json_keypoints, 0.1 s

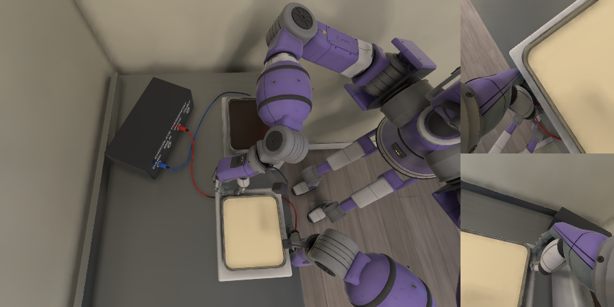R 600 -106 124, 11 23 -97, 81 -58 -4, 16, tips 15 31 124, 23 61 125, 7 62 123, -10 41 65. L 497 58 45, -22 -63 -74, -31 -68 67, 6, tips 14 -35 124, 23 -58 125, 7 -55 124, -10 -43 56. Base. Camera 683 18 749, -19 -32 -93, -90 44 3
{"right": {"points": [585.9, -134.2, 239.5, 584.8, -95.6, 124.4, 614.3, -116.5, 122.8], "thumb": [15.2, 30.7, 123.8], "index": [23.2, 61.5, 124.8], "middle": [6.5, 62.4, 123.4], "ring": [-9.9, 40.7, 65.3]}, "left": {"points": [523.4, 134.1, 134.2, 492.8, 49.4, 53.8, 500.8, 67.0, 36.4], "thumb": [13.5, -35.1, 124.0], "index": [23.0, -57.7, 124.6], "middle": [6.9, -54.6, 124.5], "ring": [-10.0, -43.3, 55.5]}, "base": [0.0, 0.0, 0.000]}

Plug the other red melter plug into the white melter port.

{"right": {"points": [588.8, -133.9, 224.1, 590.1, -98.6, 108.8, 609.9, -112.6, 107.3], "thumb": [16.0, 39.5, 122.1], "index": [23.2, 59.0, 124.3], "middle": [6.4, 58.7, 123.7], "ring": [-9.9, 40.6, 62.8]}, "left": {"points": [534.4, 130.1, 134.0, 506.4, 46.6, 51.9, 512.6, 60.1, 38.5], "thumb": [17.6, -59.3, 114.3], "index": [21.4, -47.3, 120.8], "middle": [5.7, -44.0, 119.3], "ring": [-9.9, -42.9, 56.0]}}
